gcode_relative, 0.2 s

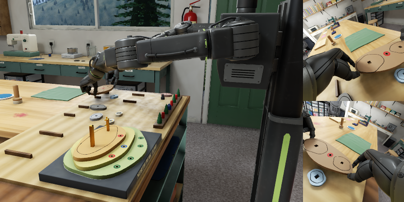R 672 -217 57, 2 34 -94, 100 6 4, 9, tips 10 24 105, 13 54 105, 5 37 63, -9 34 56, -18 33 50. L 683 -37 58, 3 -34 -94, -100 3 -4, 7, tips 12 -25 105, 13 -53 106, 6 -36 62, -8 -34 56, -18 -33 50. Base. Camera 103 943 366, 27 -92 -30, -96 -29 1

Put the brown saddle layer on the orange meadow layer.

T1 G91 G1 X-9.7 Y9.3 Z7.4 A0.3 B-0.2 C-1.8 S0.0
T1 M100 (thumb) -5.1 -4.8 1.8
T1 M100 (index) -1.0 3.1 1.0
T1 M100 (ring) 0.1 -0.1 -1.2
T1 M100 (little) 0.8 0.0 -1.0
T2 G91 G1 X-5.2 Y9.5 Z7.8 A-0.3 B-0.2 C-1.9 S0.0
T2 M100 (thumb) 0.3 -0.7 -1.0
